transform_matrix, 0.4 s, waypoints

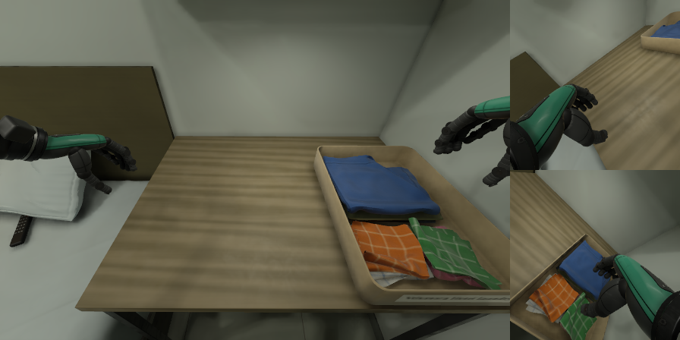R 419 -357 1078, -3 0 -100, 99 13 -3, 71, tips 15 4 125, 21 90 126, 4 90 126, -13 91 122, -28 92 108. L 485 307 983, -1 -27 -96, -95 31 -8, 55, tips 15 -12 125, 21 -82 126, 4 -82 126, -12 -82 122, -28 -85 110. Base. Head 0 32. Camera 154 0 1285, 76 0 -65, 0 -100 0
right matrix: -0.126 0.991 -0.031 0.419 0.992 0.126 -0.003 -0.357 0.001 -0.031 -1.000 1.078; gripper: 0.071; thumb: 0.015 0.004 0.125; index: 0.021 0.090 0.126; middle: 0.004 0.090 0.126; ring: -0.013 0.091 0.122; little: -0.028 0.092 0.108
left matrix: -0.317 -0.948 -0.008 0.485 -0.912 0.307 -0.273 0.307 0.261 -0.079 -0.962 0.983; gripper: 0.055; thumb: 0.015 -0.012 0.125; index: 0.021 -0.082 0.126; middle: 0.004 -0.082 0.126; ring: -0.012 -0.082 0.122; little: -0.028 -0.085 0.110
base: 0.000 0.000 0.000
head: 0.000 0.559

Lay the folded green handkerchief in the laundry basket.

right matrix: -0.128 0.991 -0.029 0.419 0.992 0.128 0.000 -0.342 0.003 -0.029 -1.000 1.088; gripper: 0.089; thumb: 0.015 -0.005 0.125; index: 0.021 0.099 0.126; middle: 0.004 0.098 0.126; ring: -0.012 0.099 0.122; little: -0.028 0.100 0.105
left matrix: -0.288 -0.958 0.009 0.480 -0.932 0.278 -0.232 0.302 0.219 -0.076 -0.973 1.003; gripper: 0.070; thumb: 0.015 -0.005 0.125; index: 0.021 -0.089 0.126; middle: 0.004 -0.089 0.126; ring: -0.012 -0.089 0.122; little: -0.028 -0.090 0.109
base: 0.000 0.000 -0.001
